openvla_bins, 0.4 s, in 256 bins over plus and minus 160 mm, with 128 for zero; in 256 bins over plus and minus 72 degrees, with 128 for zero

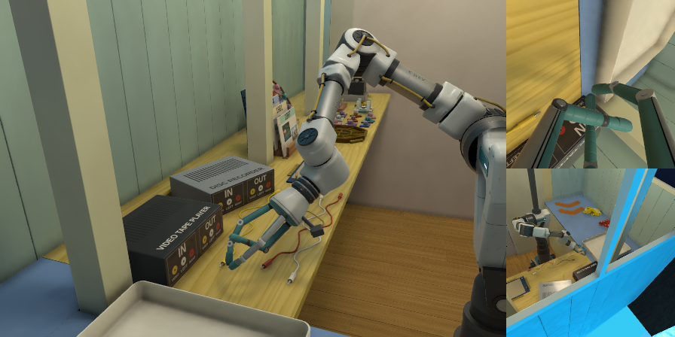R -41 200 835, -70 70 -13, -54 -65 -53, 33, tips 0 52 156, 7 4 199, -7 4 199. Camera 553, -3 -93 -36

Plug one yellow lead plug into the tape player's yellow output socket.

125 121 164 129 153 138 48 128 128 128 128 128 128 128 128 128
